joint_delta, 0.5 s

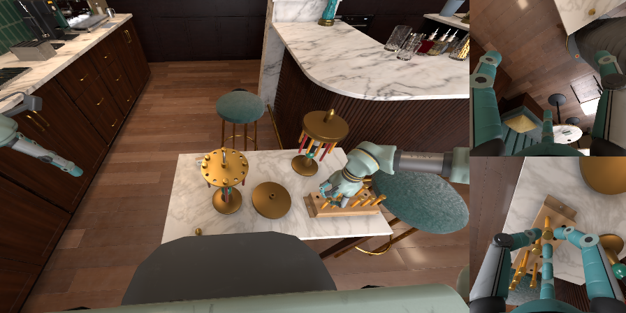R joints 88 67 -122 109 -122 68 -152, 394 -395 143, 0 0 -100, 100 -2 0, 23, tips 0 -20 146, 17 10 147, -17 10 147. L joints 137 78 -113 122 -118 131 -93, 334 399 460, 0 0 -100, 0 -100 0, 142, tips 0 82 147, 71 -41 147, -71 -41 147. Torso joints 468. Base. Camera 102 -4 759, 64 -4 -76, -6 -100 0

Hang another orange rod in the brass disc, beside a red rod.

R478492500486495479509478t500506499i492495497m509495497 L500500500500500500500500 B500500500
